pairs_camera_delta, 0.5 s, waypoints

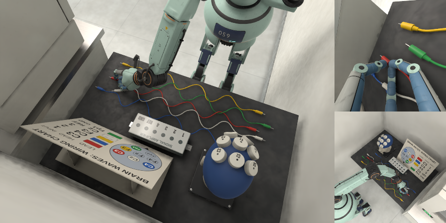R -218 -141 978, -68 -5 73, 57 60 57, 6, tips 0 -18 146, 10 -1 145, -1 5 142. Base. Camera 839, -1 -42 -91

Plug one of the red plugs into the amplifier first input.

grip=+5 index index_x=-17 index_y=-2 index_z=-9 middle middle_x=+13 middle_y=-13 middle_z=-13 | base forward=+0 left=+0 turn_left=+0.0
